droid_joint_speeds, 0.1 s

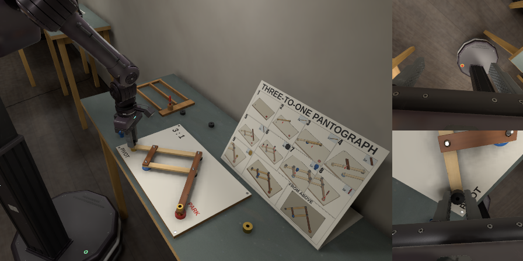R joints 78 133 -136 121 -37 -17 151, 65 -460 51, 0 0 -100, -100 -9 0, 22. L joints -30 130 35 116 -72 30 142, 429 292 355, 0 0 -100, 0 -100 0, 110. Torso joints 888. Base. Camera -608 -982 704, 74 31 -60, 38 -93 -1

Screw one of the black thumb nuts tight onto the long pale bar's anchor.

[0.01, 0.00, 0.00, 0.00, -0.01, 0.00, 0.03, 0.71, 0.00, 0.00, 0.00, 0.00, 0.00, 0.00, 0.00, 0.00, 0.000, 0.000, 0.000, 0.00]
